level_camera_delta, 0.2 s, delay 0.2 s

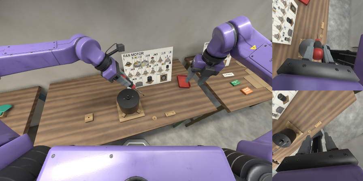R 276 358 285, 0 100 -1, 96 -1 -28, 46. L -46 362 284, 58 82 0, 20 -14 -97, 29. Base. Head 0 57. Camera 719, 0 84 54, 100 0 0

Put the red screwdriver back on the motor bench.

R407501499500560500500 L517519499454456459471 B500500500 E500499
